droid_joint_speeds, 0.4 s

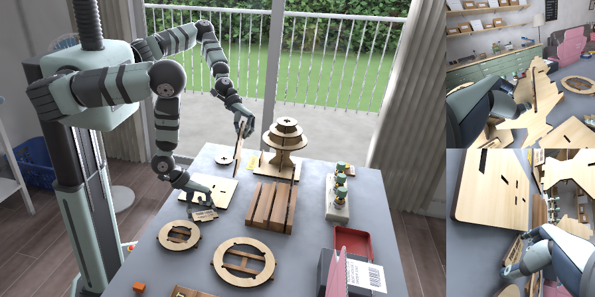R joints 107 -10 23 122 37 55 -16, 422 -105 17, 27 -35 -90, 79 62 -1, 48, tips 12 -1 105, 12 83 106, 6 37 56, -8 34 50. L joints 114 57 45 123 5 17 -34, 496 107 193, 5 -65 -76, -99 9 -14, 1, tips 14 -31 104, 19 -46 106, 4 -44 104, -10 -41 102. Torso joints 825. Base. Camera 683 -836 710, -22 83 -51, 96 27 1

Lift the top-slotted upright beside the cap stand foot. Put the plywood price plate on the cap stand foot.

[0.14, 0.02, 0.06, 0.11, 0.04, -0.06, 0.04, 0.50, 0.000, 0.003, 0.000, 0.000, -0.003, -0.001, 0.000, 0.000, 0.000, 0.000, 0.002, 0.000, 0.00, 0.00, 0.00, 0.00, 0.00, 0.00, 0.00, 1.00, 0.000, 0.000, 0.000, 0.000, 0.000, 0.000, 0.000, 0.000, 0.000, 0.000, 0.000, 0.000, 0.000, 0.000, 0.000, 0.000]
